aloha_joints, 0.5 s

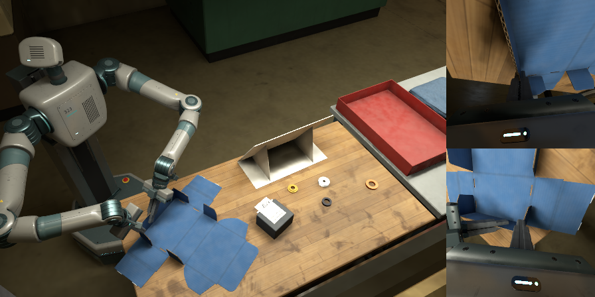R joints 85 49 -92 101 -83 71 -129, 613 -219 87, 0 31 -95, -2 -95 -31, 0. L joints 76 15 -91 92 86 -52 163, 585 -148 45, -1 -57 -82, 100 -1 0, 3. Torso joints 675. Base. Camera 1301 -605 1348, -38 55 -74, 84 55 -3
[1.334, 0.265, -1.590, 1.610, 1.500, -0.911, 2.853, 0.02, 1.490, 0.855, -1.602, 1.756, -1.443, 1.242, -2.258, 0.00, 0.675, 0.000, 0.000, 0.000]

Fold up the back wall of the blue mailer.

[1.334, 0.266, -1.589, 1.610, 1.505, -0.912, 2.847, 0.00, 1.559, 0.790, -1.639, 1.640, -1.417, 1.271, -1.744, 0.12, 0.675, 0.000, 0.000, 0.000]
